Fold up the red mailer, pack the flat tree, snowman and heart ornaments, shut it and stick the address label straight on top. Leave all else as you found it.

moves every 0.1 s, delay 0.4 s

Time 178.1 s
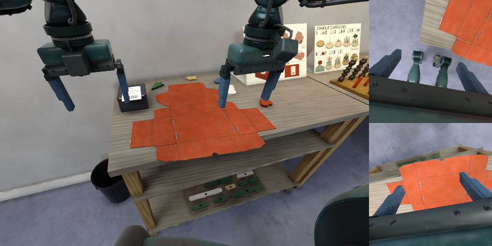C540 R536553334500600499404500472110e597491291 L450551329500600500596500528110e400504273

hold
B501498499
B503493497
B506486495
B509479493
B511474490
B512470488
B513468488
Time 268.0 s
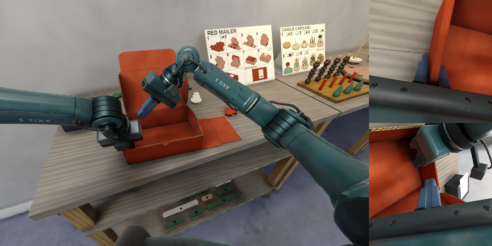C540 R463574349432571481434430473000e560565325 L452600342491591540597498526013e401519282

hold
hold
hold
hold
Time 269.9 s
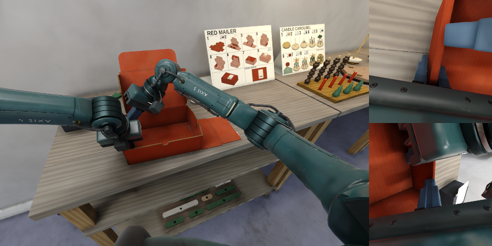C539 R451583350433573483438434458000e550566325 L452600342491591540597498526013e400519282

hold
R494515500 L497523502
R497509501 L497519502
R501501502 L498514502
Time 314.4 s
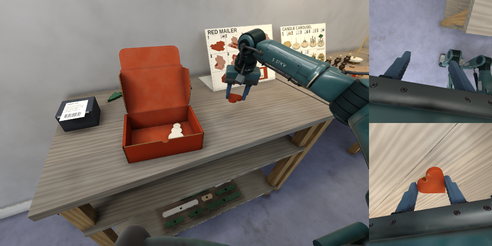C540 R550583389503598518401500517052e590543319 L386572264497599510596500527076e370549193

R461490463500494500500
R453487455500492500500
R452488454499492500500
R450488455499492500500
R449489457499492501500
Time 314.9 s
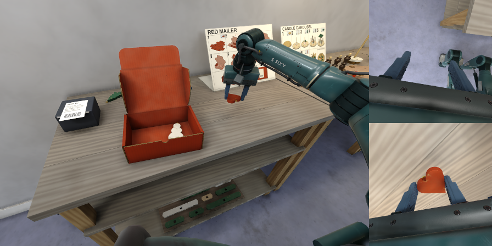C540 R546582386502598518401500514052e591543318 L386572264497599510596500527076e370549193

R446492462499492501500e472492513
R443495466500492500500e465487513
R441497470500492500500e459488513
R439499472500491500500e452494512
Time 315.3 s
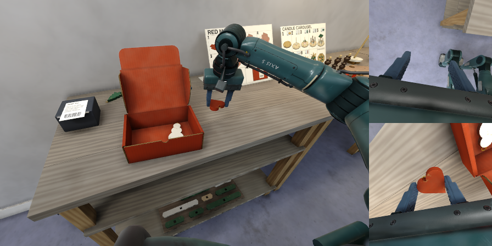C540 R525577366501598518400500503052e588543320 L386572264497599510596500527076e370549193

R439500474499491500500
R440503474500492501500
R449514479500494501500
R462525487500495501500
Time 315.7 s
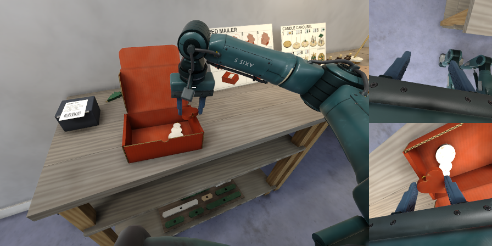C540 R500573350499598518400500490052e573537326 L386571264497599510596500527076e370549193

R479535495
R492538501
R498537503
R499533503
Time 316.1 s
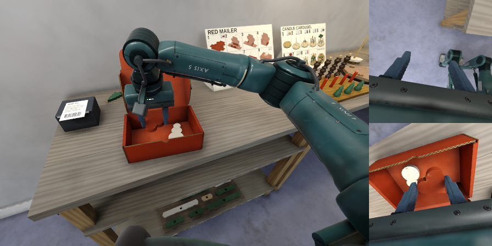C540 R475577339497598517402500479052e551538329 L386572264497599510596500527076e370549193

R500524502
R501515501500499500510
R501506500500499500509
hold
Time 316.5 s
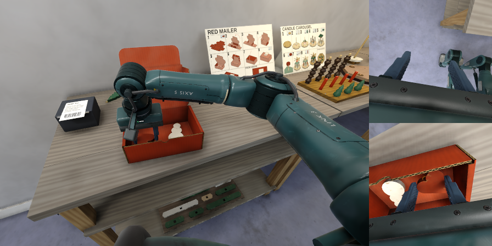C540 R469593338496598517403500476052e546546328 L386572264497599510596500527076e370549193

hold
hold
hold
R500479498
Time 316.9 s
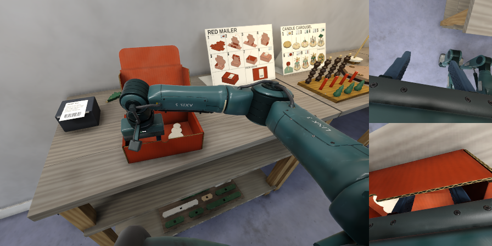C540 R469600339495598517403500476061e547549328 L386572264497599510596500527076e370549193

R501459496
R502452494
R506453495500501500484
R519457497501501500500
R535465499503500500500e533474499
R550474501504500501500e549480497
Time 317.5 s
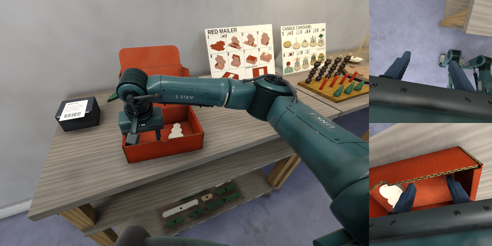C540 R469591338495598517403500475061e547545328 L386572264498599510596500527076e370549193

R559483502504500501500e559491493 Le500500501
R562488503504500501500
R563488503504500501500
R563487503504500501500
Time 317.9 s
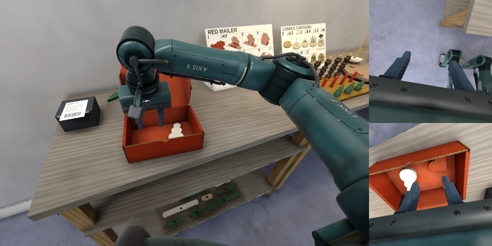C540 R478572337495598519403500476045e554533328 L386571264498599510596500527076e370549193

R564487503505500500500
R563487503505500500500
R558488503504500500500
R535493502502500500500
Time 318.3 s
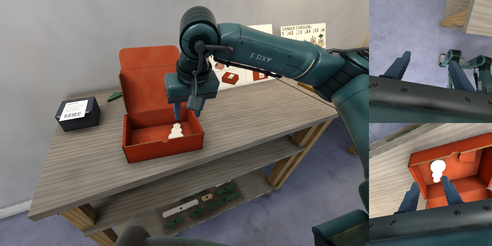C540 R504566338493596526403499476045e581532323 L386572264498599510596500527076e370550193

R512498501
hold
hold
hold
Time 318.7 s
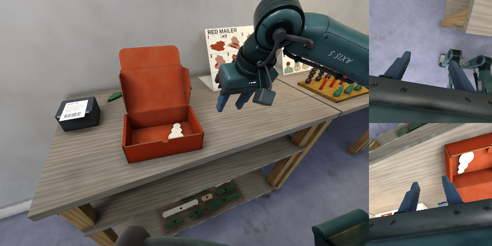C540 R532560339491594533403500476045e606534307 L386572264498599510596500527076e370550193

B501501494
B501503484
L500500500 B502506472
B503509461
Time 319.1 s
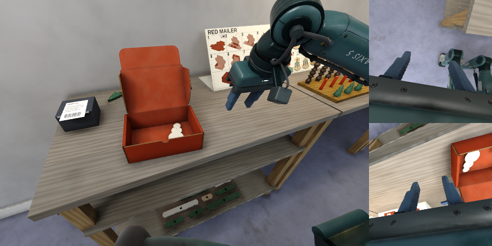C540 R535559339492594533403500476045e608534305 L386572264498599510596500527076e370550193

B505511451
B505512443
B506513435
B506514430
